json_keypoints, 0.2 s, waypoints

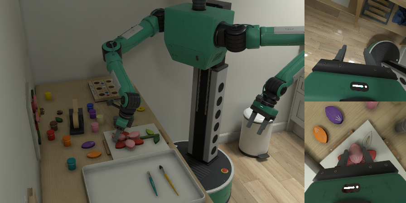R 672 8 45, 18 -29 -94, -86 -51 0, 45. L 295 513 123, 39 -14 -91, -34 -94 0, 56. Base. Camera 1549 1015 936, -66 -59 -47, -67 74 1
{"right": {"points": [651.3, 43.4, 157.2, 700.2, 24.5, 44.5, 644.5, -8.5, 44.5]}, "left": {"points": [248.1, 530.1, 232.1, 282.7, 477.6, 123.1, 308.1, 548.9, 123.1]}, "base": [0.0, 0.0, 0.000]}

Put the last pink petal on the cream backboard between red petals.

{"right": {"points": [651.5, 43.5, 153.3, 696.2, 22.3, 40.6, 648.9, -5.9, 40.5]}, "left": {"points": [248.1, 530.1, 232.0, 282.7, 477.6, 123.0, 308.1, 548.9, 123.0]}, "base": [0.1, 0.1, 0.000]}
